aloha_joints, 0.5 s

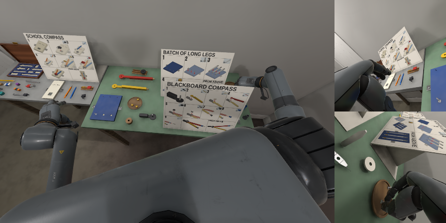R joints -5 53 19 65 92 -57 -109, 454 -669 47, 40 -33 -86, 63 78 0, 0, tips 24 40 123, 24 57 123, 6 34 83, -12 31 78. L joints -21 28 -2 126 -7 -47 35, 499 383 175, 39 15 -91, -89 -19 -42, 96, tips 17 13 122, 29 -106 123, 6 -107 125, -18 -107 121. Torso joints 720. Base. Head -18 63. Camera 110 -20 675, 44 -14 -89, -31 -95 0
[-0.374, 0.496, -0.035, 2.200, -0.118, -0.823, 0.603, 1.00, 0.017, 0.013, 0.122, 0.029, -0.106, 0.123, 0.006, -0.107, 0.125, -0.018, -0.107, 0.121, -0.080, 0.917, 0.324, 1.130, 1.607, -1.000, -1.898, 0.00, 0.024, 0.040, 0.123, 0.024, 0.057, 0.123, 0.006, 0.034, 0.083, -0.012, 0.031, 0.078, 0.720, 0.000, 0.000, 0.000, -0.315, 1.094]

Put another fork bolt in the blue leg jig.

[-0.375, 0.495, -0.035, 2.199, -0.119, -0.820, 0.603, 1.00, 0.017, 0.013, 0.122, 0.029, -0.106, 0.124, 0.006, -0.107, 0.125, -0.018, -0.107, 0.121, -0.151, 0.953, 0.347, 1.256, 1.606, -1.005, -1.791, 0.00, 0.024, 0.043, 0.122, 0.025, 0.055, 0.123, 0.006, 0.034, 0.084, -0.012, 0.031, 0.078, 0.720, 0.000, 0.000, 0.000, -0.315, 1.094]
